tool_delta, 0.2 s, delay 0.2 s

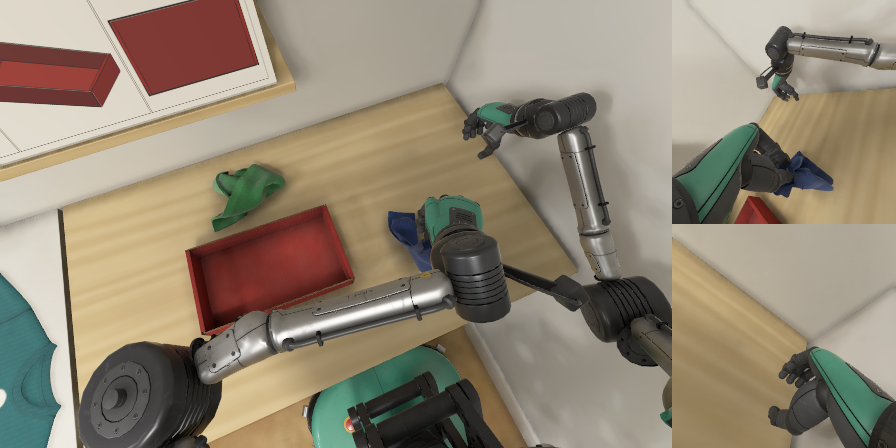R 320 591 440, 2 100 -3, -32 3 95, 42, tips 15 19 124, 21 75 126, 4 76 125, -13 76 121, -28 77 109. L 177 478 169, 1 100 4, -29 5 -96, 0, tips 13 -37 126, 20 -51 126, 4 -52 126, -13 -47 121, -28 -49 109. Base. Camera 676, 0 93 38, 100 0 0

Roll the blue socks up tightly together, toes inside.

R500500500500500500501t500500500i500500500m500501500l500500500 L499498441512498487500t504471488i500517493m501508496r500500500l500500500 B500500500
